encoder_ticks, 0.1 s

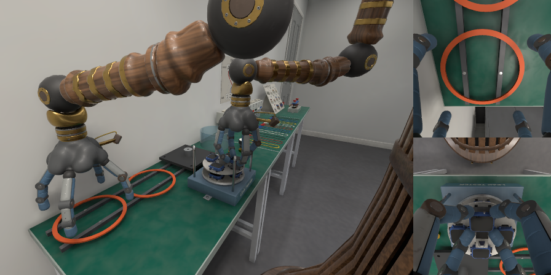R joints -88 -12 40 100 8 -91 3, 385 3 922, 0 0 -100, 70 71 0, 43, tips 0 -32 178, 31 0 178, -1 31 178, -32 -1 178. L joints 9 19 5 59 -2 -78 32, 653 368 869, 0 0 -100, -70 -71 0, 190, tips 0 104 179, 105 0 179, 0 -105 179, -104 0 179. Torso joints 706. Camera 155 545 1205, 51 -79 -34, -84 -55 1
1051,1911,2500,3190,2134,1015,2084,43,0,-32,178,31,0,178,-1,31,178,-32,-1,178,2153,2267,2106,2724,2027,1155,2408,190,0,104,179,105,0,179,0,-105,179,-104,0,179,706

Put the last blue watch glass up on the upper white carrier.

1053,1914,2498,3166,2132,1035,2076,28,0,-24,175,21,1,174,1,20,174,-20,-3,173,2153,2267,2106,2724,2027,1155,2408,189,0,104,179,105,0,179,0,-104,178,-105,0,179,706
